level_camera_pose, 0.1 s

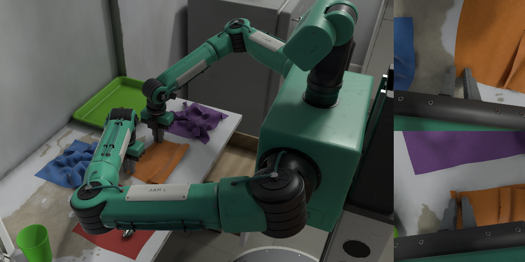R -134 929 1123, 0 100 0, 91 0 -41, 10. L -220 929 960, 0 100 0, 91 0 -41, 14. Base. Camera 1692, 0 62 78, 100 -1 0
R467732531500600500591500459010 L445732490500600500591500459014 B500500500

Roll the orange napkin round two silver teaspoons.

R467733530500600500591500459007 L446733490500600500591500459010
